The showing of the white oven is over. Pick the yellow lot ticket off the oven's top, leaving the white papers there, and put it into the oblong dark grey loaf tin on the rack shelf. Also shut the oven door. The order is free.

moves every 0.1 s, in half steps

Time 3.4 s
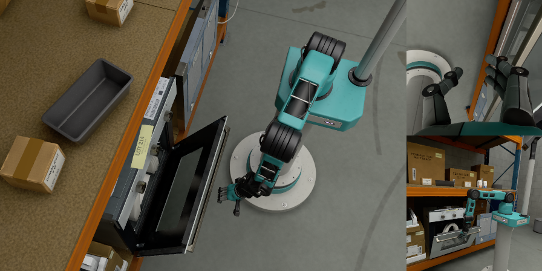C562 R537894391463593510407463501034t500475622i519523623m500523623r481523623

R468582491488536512500
R477560494491528509500
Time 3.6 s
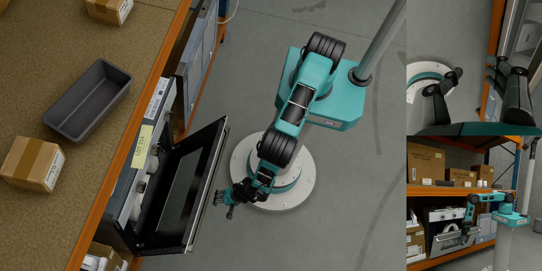C562 R533905390460591511411459519034t500475622i519523623m500523623r481523623

R487538496495518505500
R493520497496508503500
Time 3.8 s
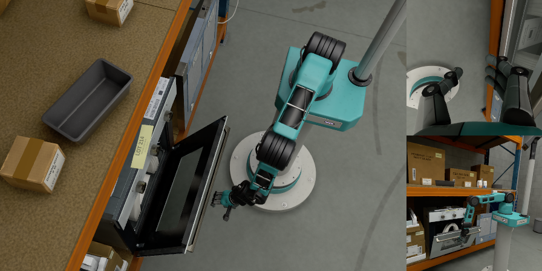C562 R532909389460591512413458525034t500475622i519523623m500523623r481523623

hold
R500500500
R500500500500500500500
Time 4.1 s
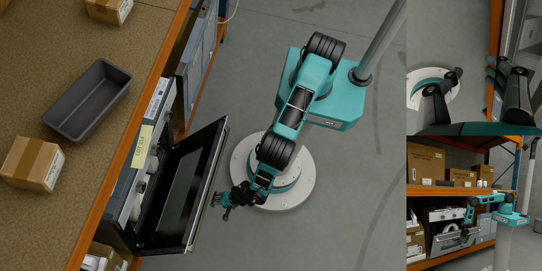C562 R531909389459591512413458525034t500475622i519523623m500523623r481523623

hold
R496496503
R490492504
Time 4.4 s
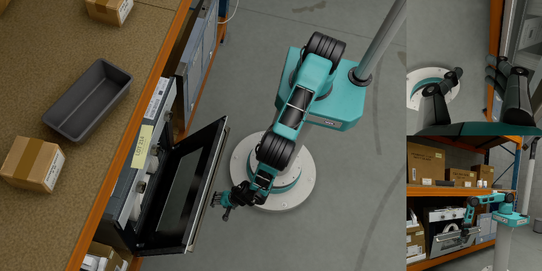C562 R531909389459591512413458525034t500475622i519523623m500523623r481523623

R479484505
R467472509
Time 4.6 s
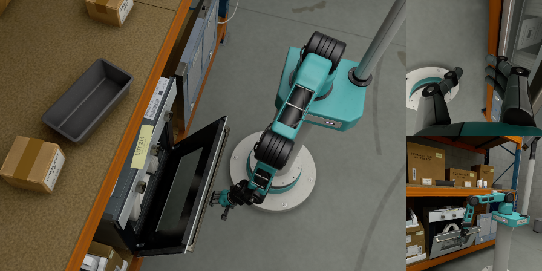C562 R529907390459591512413458525034t500475622i519523623m500523623r481523623

R454464513
R440456518r500501500
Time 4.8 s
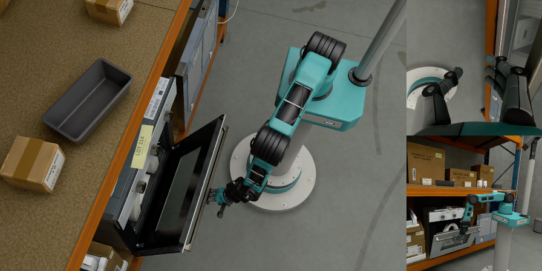C562 R525904391459591512413458525033t500475622i519522623m500523623r481523623

R432456519i500502500m500502500
R428456521
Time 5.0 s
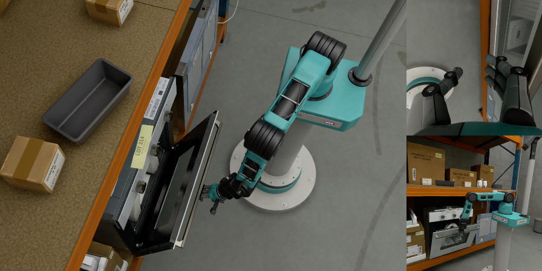C562 R517899393459591512413458525033t500475622i519522623m500523623r481523623

R428460521
R426464522i500502500r500501500
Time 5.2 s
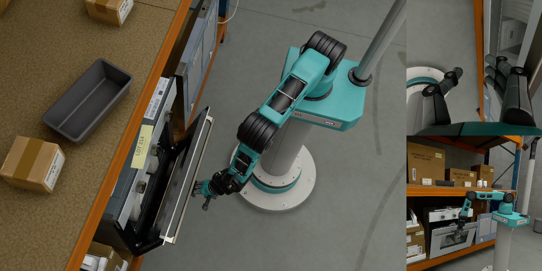C562 R510894395459591512413458525034t500475622i519523623m500523623r481523623

R426468522498500500500i500502500
R423470522i500502500
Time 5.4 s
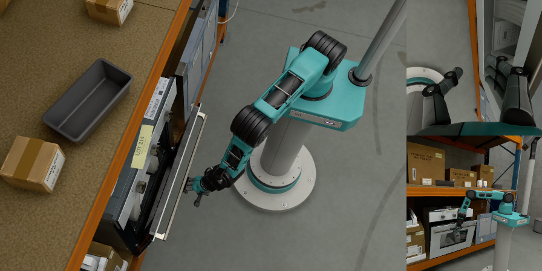C562 R504892397459591512413458525034t500475622i519523623m500523623r481523623

R425474522m500502500
R430478521i500502500
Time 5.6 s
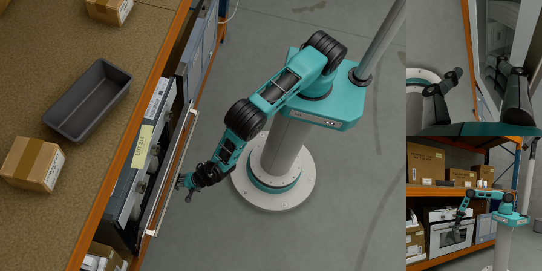C562 R496889399459591512413458525034t500475622i519523623m500524623r481524623

R438484518
R448488514i500502500
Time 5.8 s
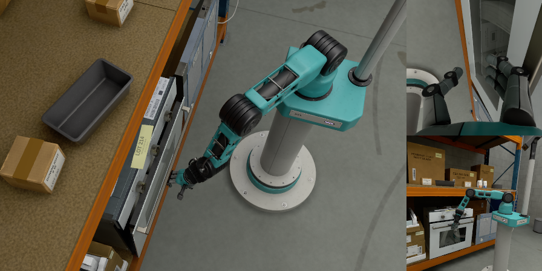C562 R487886402459591512413458525035t500475622i519524623m500525623r481524623

R463492510i500501500m500499500
R477496508i500499500m500499500
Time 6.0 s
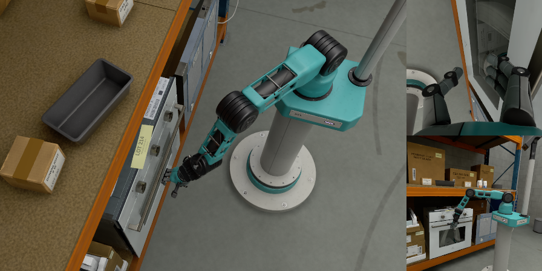C562 R483885403459591512413458525036t500475622i519525623m500525623r481524623

R486498504
hold
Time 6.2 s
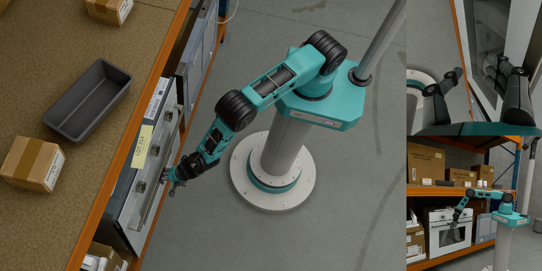C562 R481885404460591512413458525035t500475622i519525623m500524623r481524623

hold
R498498500
R500490500500498502500
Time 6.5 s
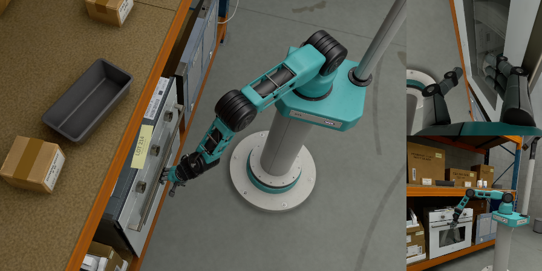C562 R481885404459591511413458525034t500475622i519523623m500523623r481524623

R502478500501496504500
R504458497501492508500i500501500
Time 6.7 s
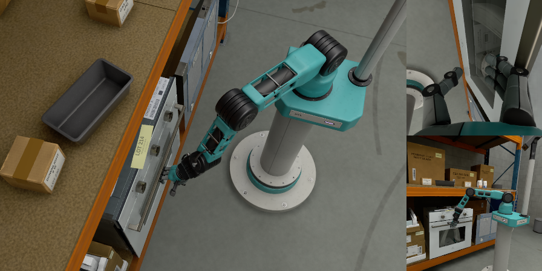C562 R481882404457590511413456523034t500475622i519523623m500523623r481523623

R506438497502486510500
R504418497500482514500
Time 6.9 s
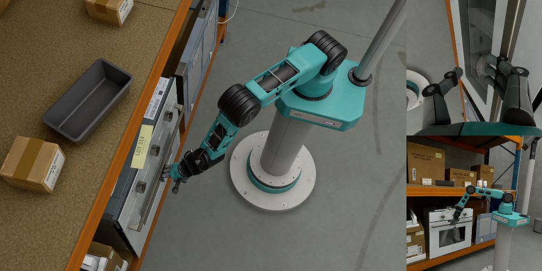C562 R482876403454588509414453519034t500475622i519524623m500523623r481523623

R504406497501480516500
R498396498501478518500
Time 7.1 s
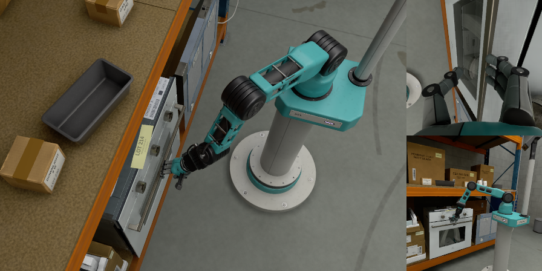C562 R482866403448585505416447513034t500475622i519524623m500524623r481524623

R489396498503478518500
R482398499503480516500
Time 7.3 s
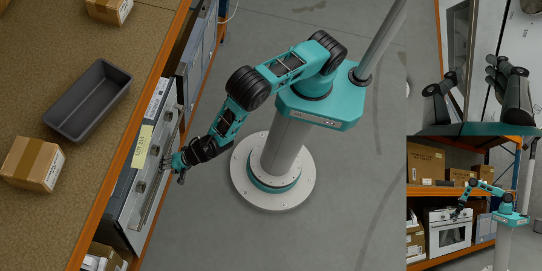C562 R480851402440580500420440503034t500475622i519524623m500524623r481524623

R476398500501480516500
R468406501501480516500
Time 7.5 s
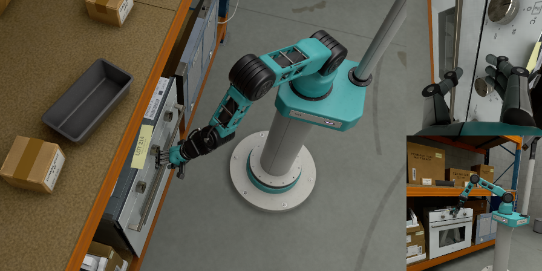C562 R477840403436576496424435497034t500475622i519524623m500524623r481524623

R458416503503480516500
R447448508502486512500
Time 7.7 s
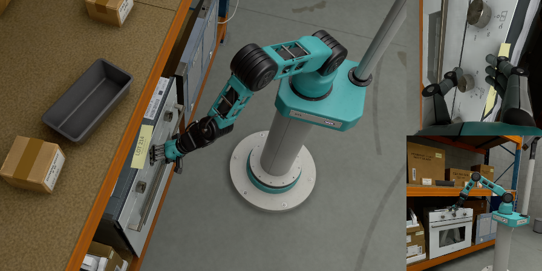C562 R472831403432573492428431491034t500475622i519524623m500524623r481524623

R444482515501492508500
R456502513
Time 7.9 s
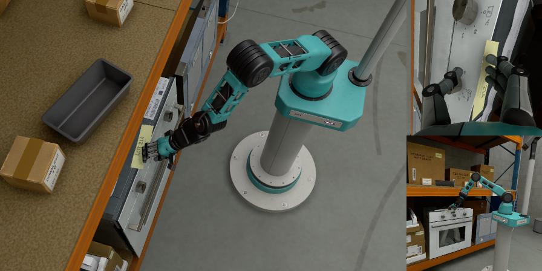C562 R466831405430571490430430489034t500475622i519524623m500524623r481524623

R473506508498498502500
R486504504
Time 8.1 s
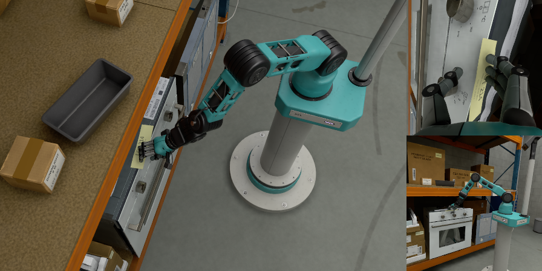C562 R463831405430571490430429489034t500475622i519524623m500524623r481524623

hold
hold
hold
